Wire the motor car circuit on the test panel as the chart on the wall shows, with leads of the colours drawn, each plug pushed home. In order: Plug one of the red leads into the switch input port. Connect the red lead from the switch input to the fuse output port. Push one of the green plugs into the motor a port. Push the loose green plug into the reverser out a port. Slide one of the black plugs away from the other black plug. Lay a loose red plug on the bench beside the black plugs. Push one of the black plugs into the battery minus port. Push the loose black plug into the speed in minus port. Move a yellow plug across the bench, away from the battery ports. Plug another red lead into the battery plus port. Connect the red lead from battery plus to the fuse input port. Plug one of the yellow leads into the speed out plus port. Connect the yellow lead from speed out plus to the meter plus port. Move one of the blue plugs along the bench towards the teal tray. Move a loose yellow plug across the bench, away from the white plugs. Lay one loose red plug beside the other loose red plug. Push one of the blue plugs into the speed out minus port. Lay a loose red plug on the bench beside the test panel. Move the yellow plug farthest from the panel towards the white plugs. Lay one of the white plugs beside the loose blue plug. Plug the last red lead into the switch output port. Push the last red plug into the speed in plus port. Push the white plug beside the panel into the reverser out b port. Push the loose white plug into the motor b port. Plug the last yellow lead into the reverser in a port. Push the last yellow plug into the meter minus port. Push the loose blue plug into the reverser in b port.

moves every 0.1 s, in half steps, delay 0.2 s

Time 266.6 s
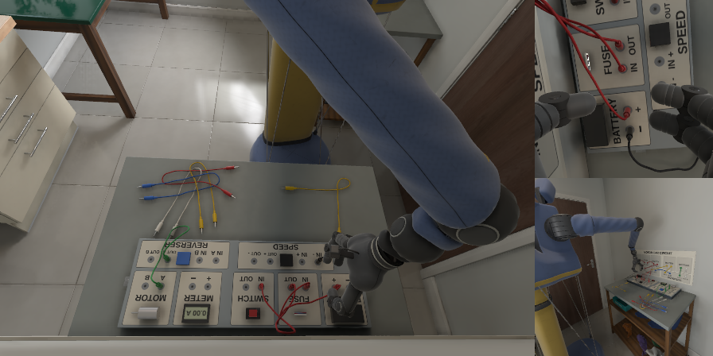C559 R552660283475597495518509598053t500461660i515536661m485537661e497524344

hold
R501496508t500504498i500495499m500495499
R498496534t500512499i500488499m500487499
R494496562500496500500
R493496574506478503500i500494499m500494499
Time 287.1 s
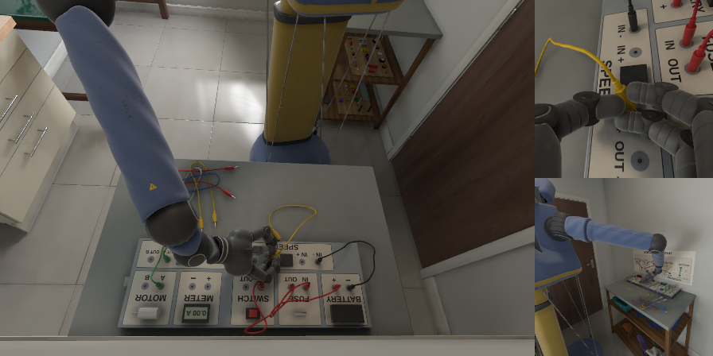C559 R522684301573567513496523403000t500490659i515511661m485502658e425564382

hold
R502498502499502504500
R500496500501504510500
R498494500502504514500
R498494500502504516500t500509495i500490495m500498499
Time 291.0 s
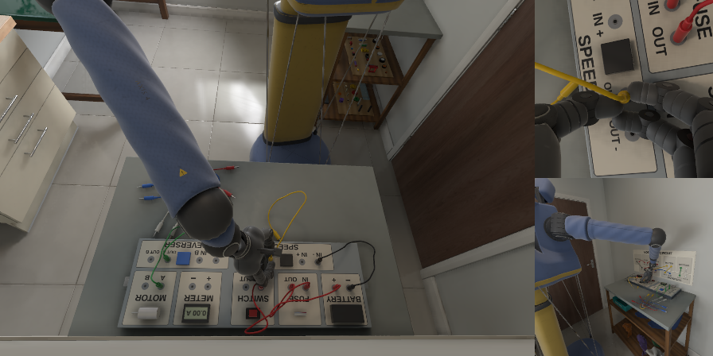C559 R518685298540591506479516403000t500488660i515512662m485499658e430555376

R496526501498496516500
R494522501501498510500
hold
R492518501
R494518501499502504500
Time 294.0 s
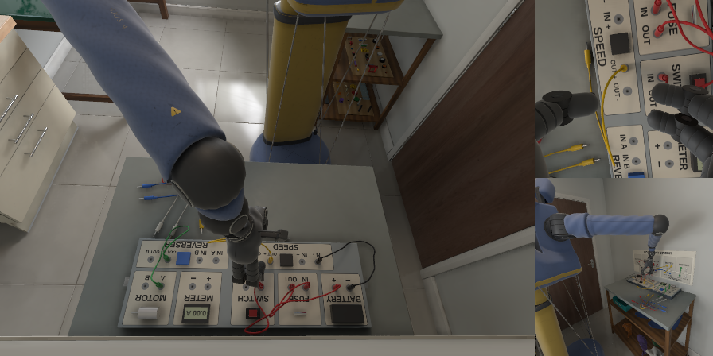C559 R510658297525597504482509402050t500463660i515536661m485536662e426538376

hold
hold
R501496524498492502500t500500499i500497499m500498499
R500496544496482503500t500509499i500489499m500490499
R500494548491470505500t500511499i500488499m500488499
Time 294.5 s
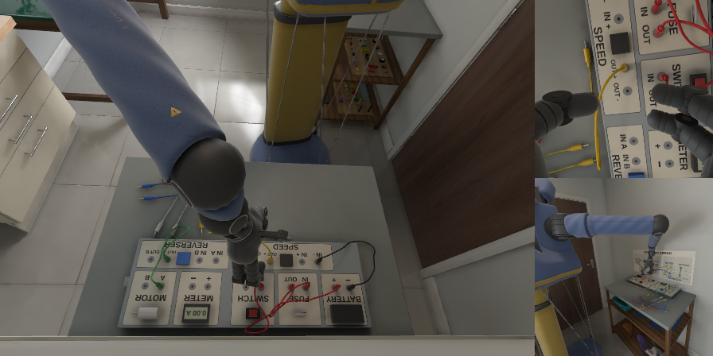C559 R509658297525597504482509402050t500463660i515536661m485536662e426538376

R500496546489456509500t500510499i500488499m500490499
R503500543489446511500i500495500e502484498
R503502539491444511500i500496500m500496500
R503504537491442511500t500501500m500497500
R503510537493442511500t500502500
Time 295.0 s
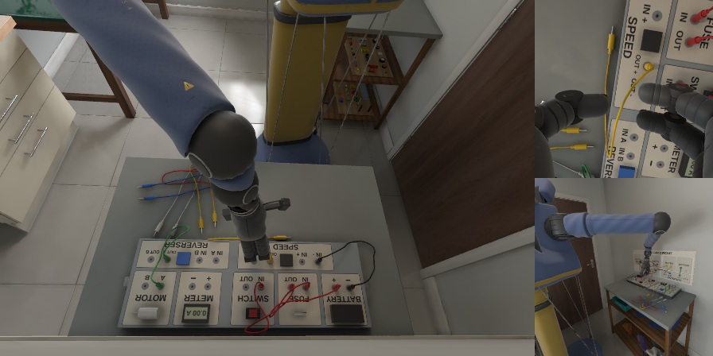C559 R509658309518598503515500401026t500475659i515522660m485524660e422535379

R502518533494442511500t500500499e516496486
R503522525494442511500t500503498i500496498m500496498e523496479
R502526518496442512500t500501500i500499500m500499500e527500475
R502528516496442512500t500503499i500498499m500497499e527502477
R502530512498442512500t500500501i500502501m500502501e534504472
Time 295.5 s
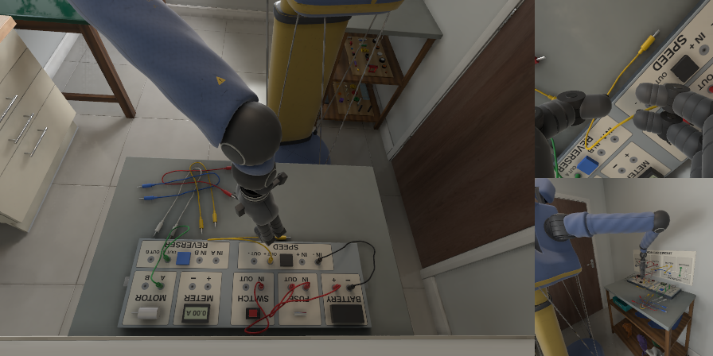C559 R509662317508600502561497421022t500476658i515520660m485521660e425533376

R503532508498444512500t500500501e536504472
R503536508500444512500m500502501
R503534506500448512500
R503538508503454510500
R503534506503462508500
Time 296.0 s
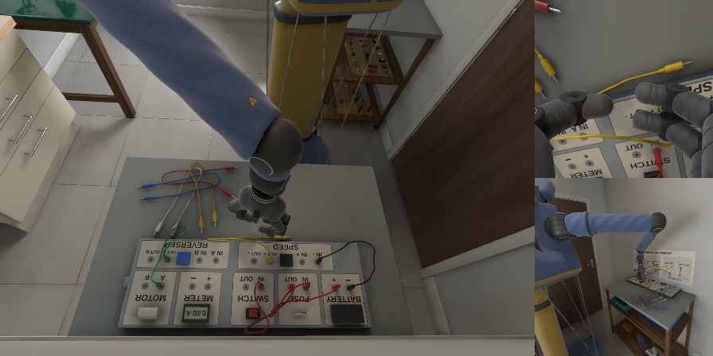C559 R509672320495600501596505471020t500478658i515520660m485520660e434533370

R501540506501478506500e526520483
R501544506e520522488
R499528504
R500506502
hold
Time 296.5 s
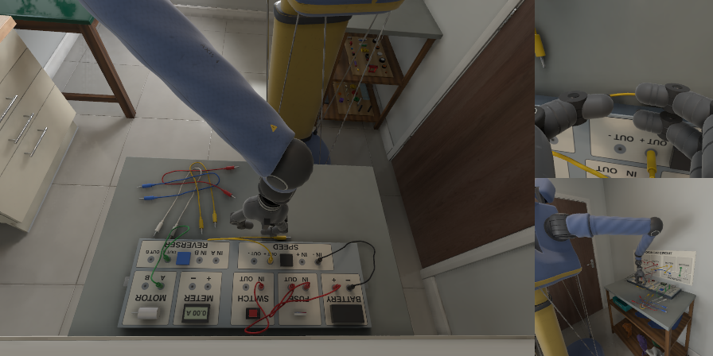C559 R509684321488599501599512499020t500478658i515520660m485521660e441538364

hold
hold
hold
hold
R502496500
hold
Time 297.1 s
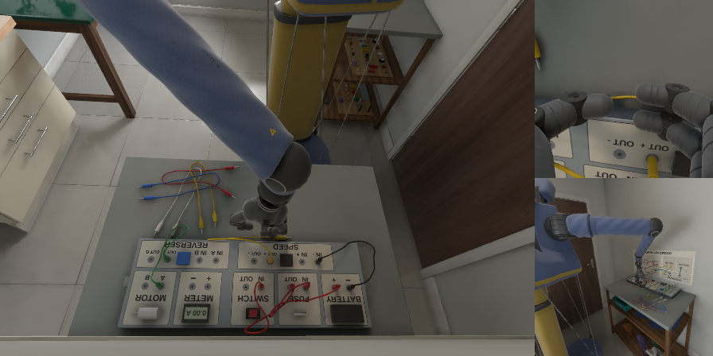C559 R509686321488599500599512499020t500478658i515520660m485521660e442538364

hold
hold
R502500502
R502504502
R502506502
R502508502
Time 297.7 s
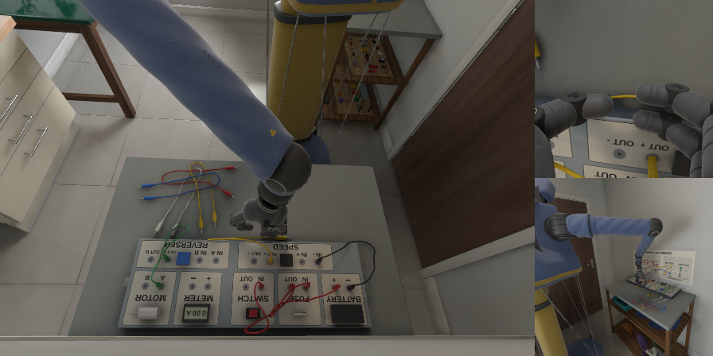C559 R509686320488599500599512499020t500478658i515520660m485521660e442538364

R501508504
R501508504
R502508502
R502508502
R502508502
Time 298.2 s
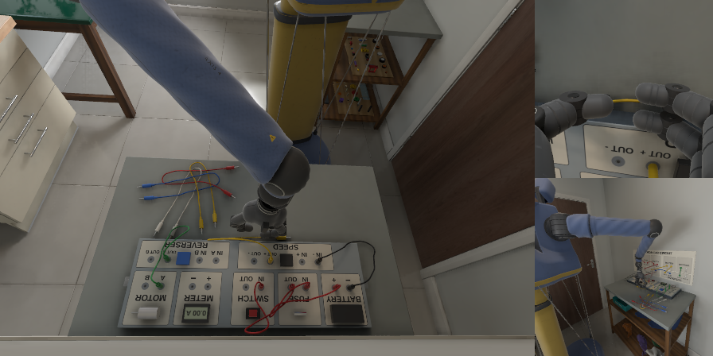C559 R509689321488599500599512499020t500478658i515520660m485521660e442540364

R502508502
R502508500
R500508500
R500508502
R501506504
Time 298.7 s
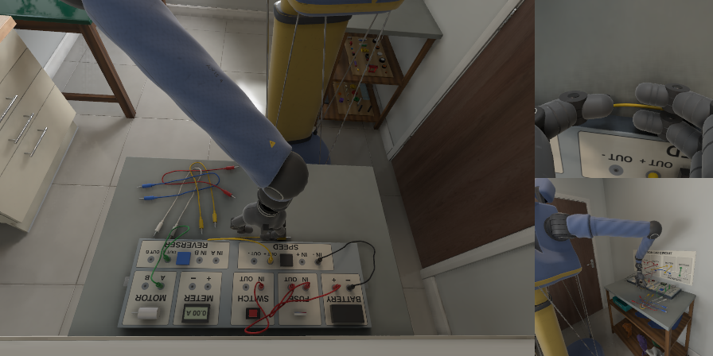C559 R509692320488599500599512499020t500478658i515520660m485521660e443542364

R501506504
R502508502
R502508502
R502508502
R500508502
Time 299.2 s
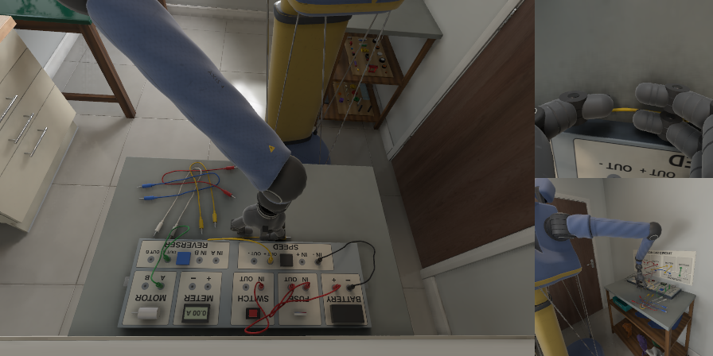C559 R509695321488599500599512499020t500478658i515520660m485521660e444544364

R500496502
hold
hold
hold
hold
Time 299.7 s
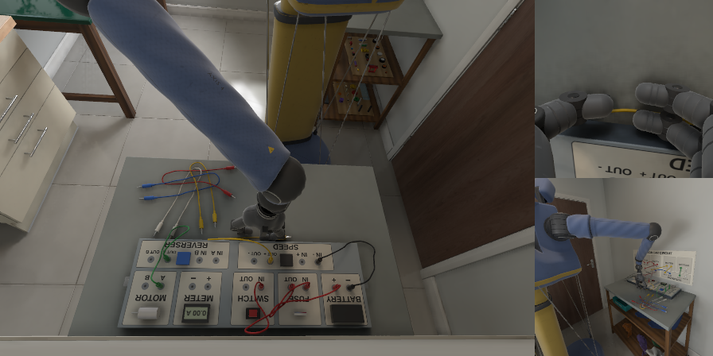C559 R509696321488599500599512499020t500478658i515520660m485521660e444545364

hold
R520496501
R540496501
R550498500
R548498504
R535496523
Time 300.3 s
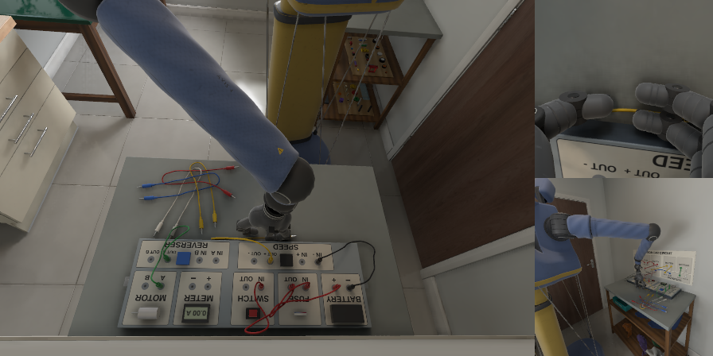C559 R514696320488599500599512498020t500478658i515520660m485520660e447545362

R521498541e500502500
R514498548e498502502
R516496548m500501501e496506503
R518498549500498500500e496508503
R514498544m500501500e498506502
